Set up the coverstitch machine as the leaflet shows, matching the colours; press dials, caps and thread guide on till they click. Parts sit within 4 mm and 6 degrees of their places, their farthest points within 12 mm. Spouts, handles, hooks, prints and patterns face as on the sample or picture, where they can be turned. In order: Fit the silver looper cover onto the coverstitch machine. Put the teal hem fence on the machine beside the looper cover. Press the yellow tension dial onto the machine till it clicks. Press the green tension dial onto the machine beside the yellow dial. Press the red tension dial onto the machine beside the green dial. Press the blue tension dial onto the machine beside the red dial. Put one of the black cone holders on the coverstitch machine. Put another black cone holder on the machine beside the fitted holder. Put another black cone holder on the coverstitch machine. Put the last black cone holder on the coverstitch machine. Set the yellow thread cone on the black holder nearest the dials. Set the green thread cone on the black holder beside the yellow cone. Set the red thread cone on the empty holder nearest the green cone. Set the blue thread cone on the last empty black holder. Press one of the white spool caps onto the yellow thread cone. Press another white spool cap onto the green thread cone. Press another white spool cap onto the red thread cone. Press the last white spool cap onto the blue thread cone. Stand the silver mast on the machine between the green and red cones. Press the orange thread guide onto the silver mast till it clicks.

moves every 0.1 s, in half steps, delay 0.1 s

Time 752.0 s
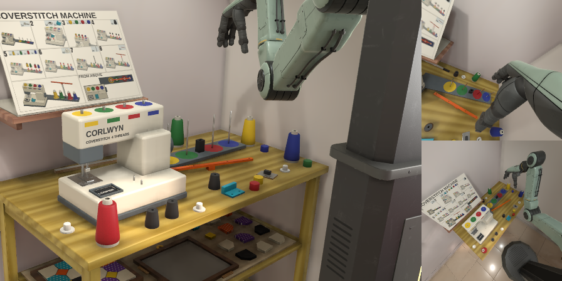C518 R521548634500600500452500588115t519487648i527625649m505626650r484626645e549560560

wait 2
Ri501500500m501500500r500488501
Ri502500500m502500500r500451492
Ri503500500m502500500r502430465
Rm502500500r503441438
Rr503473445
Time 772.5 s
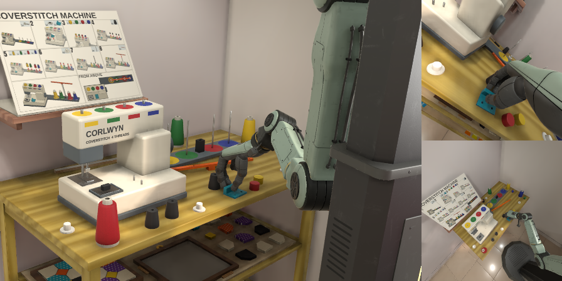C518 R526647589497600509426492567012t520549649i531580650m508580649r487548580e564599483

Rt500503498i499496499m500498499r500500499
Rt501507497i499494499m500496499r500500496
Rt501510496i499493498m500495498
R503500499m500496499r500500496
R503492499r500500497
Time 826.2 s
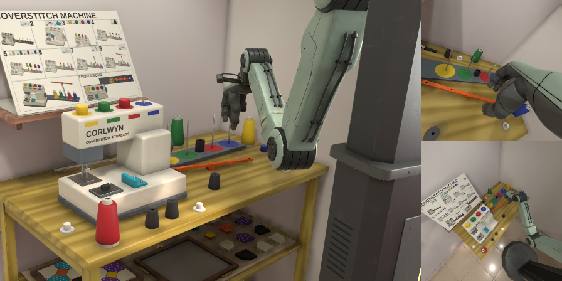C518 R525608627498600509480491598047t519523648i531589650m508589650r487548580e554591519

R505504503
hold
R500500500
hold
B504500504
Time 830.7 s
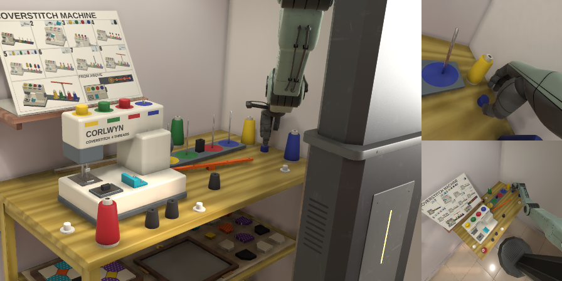C518 R562641694501599514508486599047t519523648i531589650m508589650r487548580e556567572

hold
R500508500
R500516500498500499500
R500524500
R499526502
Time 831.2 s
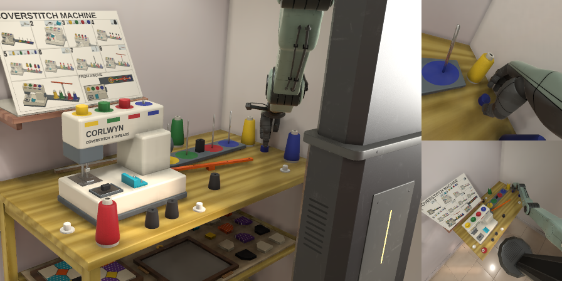C518 R562642694501599514508486599047t519523648i531589650m508589650r487548580e556565574

R498524499
R498516499t500501500i500499500m500499500
R500512500t500505500i500496500m500495500
R500506500
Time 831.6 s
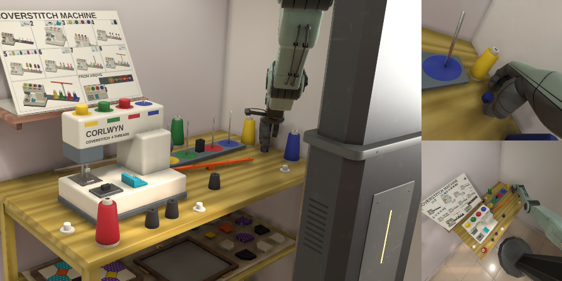C518 R562648694501599513508487599047t519523648i531589650m508589650r487548580e556562577

Ri500496500m500495500
R500500500t500503500i500496500m500495500
Rt500503500i500496500
Ri500496500m500495500
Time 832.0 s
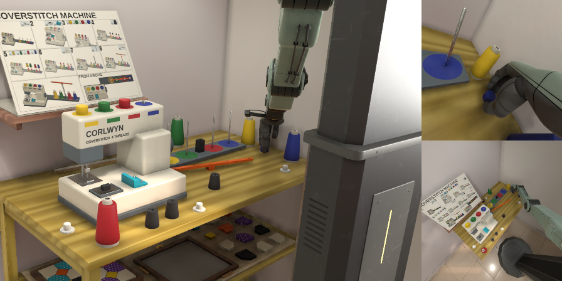C518 R562648694501599513508486599036t520528648i531583650m508583650r487548580e556561578

Rt500503500i500496500m500496500
Rt500503500i500496500m500495500
Rt500503500i500496500m500495500
Rt500499500i500496500m501500500
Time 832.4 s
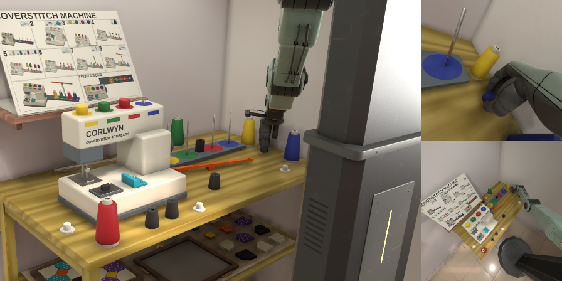C518 R562648694501599514508486599028t520531648i531578650m508577650r487548580e556561578

Ri500496500m500501500
Ri500495500
Rt500507499i500498499m500496499
Rt501516497i499495498m500492497r500500497
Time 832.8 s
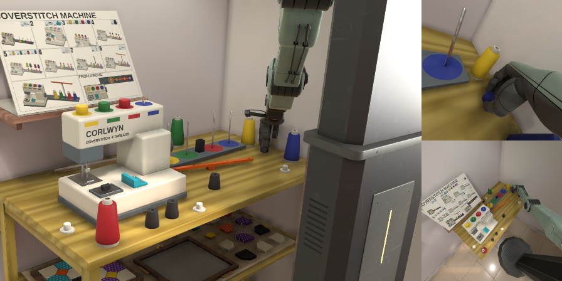C518 R562648694501599514508486599027t520530649i531574650m508577650r487548580e556561578

Rr500500496
Rt502516496i499494498m499493497
Rt502520494i498492497m499491496r500500496
R500492500
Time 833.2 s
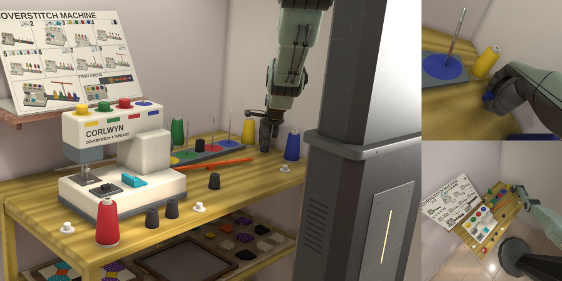C518 R562648694501599513508486599023t520533648i531574650m508575649r487548576e556561578

R500482500i498490498m500490497r500500497
R500472497i499490497r500501497
R496466492
R488462483500498500500t501519495m500490496r500501497
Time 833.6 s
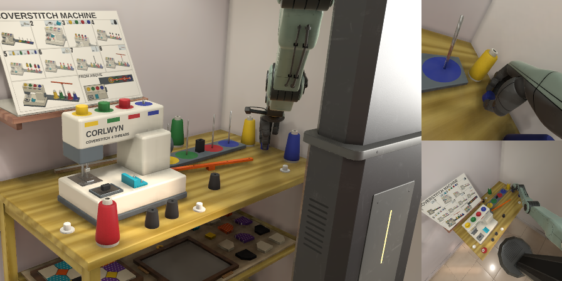C518 R562644693501599514508486599022t520533648i531574650m508575650r487549572e555566573

R480462474500494500500t501521494i498490497m500489496r500501497
R476464466500494500500t502524493i498489496m500488495
R468464457500494500500t502527491i498488496m499487494r500501498
R460464451500492500500t502528491i498487496m499486494r500502499
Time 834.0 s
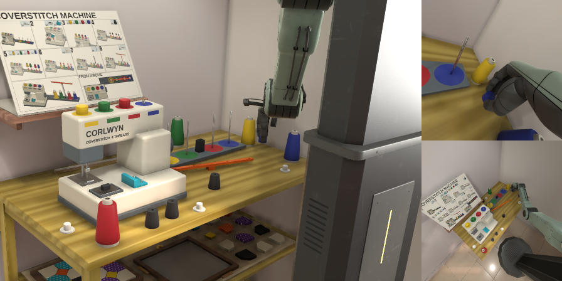C518 R557635687501599514504486599022t520533648i531574649m508575650r487550568e553577562

R452464445500490500500
R443462436499488502500
R437460431499486502500
R433458433499486502500
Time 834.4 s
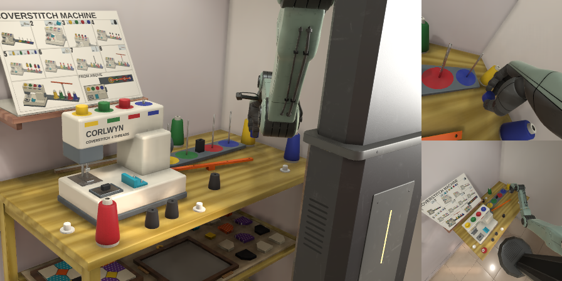C518 R547628676500599515498485599022t520533648i531573650m508575649r487552568e550584552

R433458436497486500500
R431456439497486500500
R430456440499486502500
R429454442499486502500
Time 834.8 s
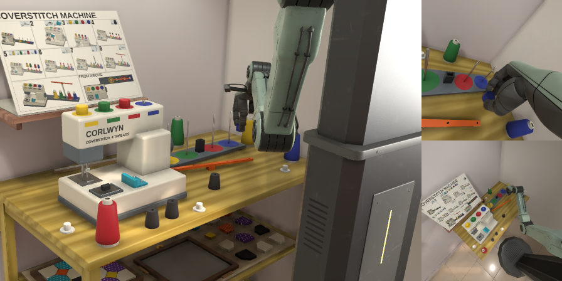C518 R533618661499599514487485598022t520533648i531573650m508574649r487552568e546590541

R427454441497486500500
R426454442497486500500
R427456444497486500500
R427458441497486500500
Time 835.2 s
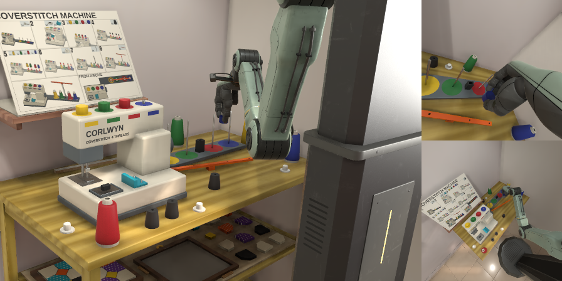C518 R517608648497599514477485596022t520533648i531573650m508574649r487552568e542592535

R428458439499486502500
R428456436499486502500
R428458436497486500500
R429458438497486500500
